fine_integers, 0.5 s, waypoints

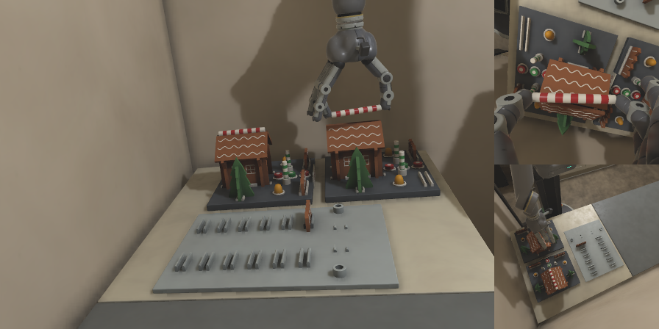R 482 -281 197, 1 -1 -100, 99 10 1, 115, tips 0 -73 176, 30 95 176, 0 65 178, -30 96 176. Base. Camera 650 856 446, 9 -95 -30, -99 -5 -13
48224,-28120,19657,20955,23201,21,11496,0,-7328,17606,3034,9474,17642,0,6498,17791,-3034,9637,17603,0,0,0

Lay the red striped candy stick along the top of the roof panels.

47988,-31875,18212,23317,20858,37,10024,0,-6401,17732,3034,9432,17661,0,5074,17902,-3034,9598,17621,3,-1,-2
